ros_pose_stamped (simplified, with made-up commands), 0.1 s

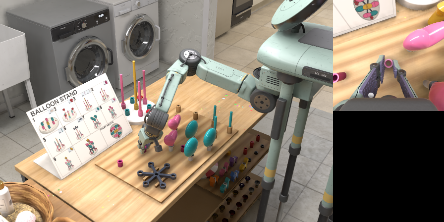R 583 374 41, 46 -18 -87, -37 -93 0, 20. Base. Camera -307 1350 1068, 52 -66 -54, -79 -62 -1
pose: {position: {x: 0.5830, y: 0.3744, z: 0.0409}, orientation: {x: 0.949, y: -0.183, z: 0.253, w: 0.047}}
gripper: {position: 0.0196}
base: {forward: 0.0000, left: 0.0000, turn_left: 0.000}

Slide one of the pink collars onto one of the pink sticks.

pose: {position: {x: 0.5830, y: 0.3744, z: 0.0469}, orientation: {x: 0.949, y: -0.183, z: 0.253, w: 0.047}}
gripper: {position: 0.0000}
